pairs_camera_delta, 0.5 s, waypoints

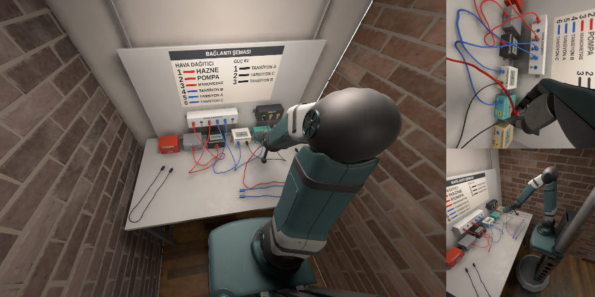R 227 -35 792, 56 20 81, -61 -56 56, 3, tips 16 32 124, 17 55 126, 6 45 63. Base. Head -7 50. Camera 811, 0 -64 -77

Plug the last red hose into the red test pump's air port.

position x=-117 y=-9 z=-66 rotation rx=-1.5 ry=-9.1 rz=-12.7 grip=-3 thumb thumb_x=+2 thumb_y=+21 thumb_z=-8 index index_x=+3 index_y=-21 index_z=-10 middle middle_x=+0 middle_y=+0 middle_z=+0 | base forward=+0 left=+0 turn_left=+0.0
